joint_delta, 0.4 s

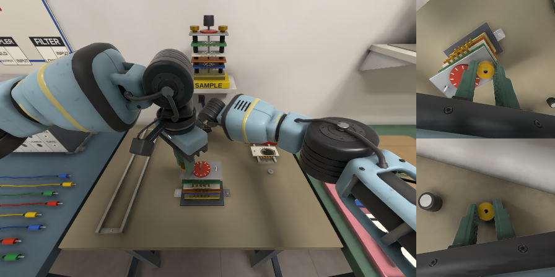R joints 117 1 -101 52 -106 43 30, 734 51 20, 55 32 -77, 51 -86 1, 22. L joints 127 23 -82 108 -81 98 -140, 443 56 148, -1 0 -100, 71 71 -1, 24. Torso joints 347. Base. Head 0 43. Camera 217 0 443, 73 0 -68, 0 -100 0

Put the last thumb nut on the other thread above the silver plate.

R498499500497500499499478 L496501505502495502285515 T501 E500500
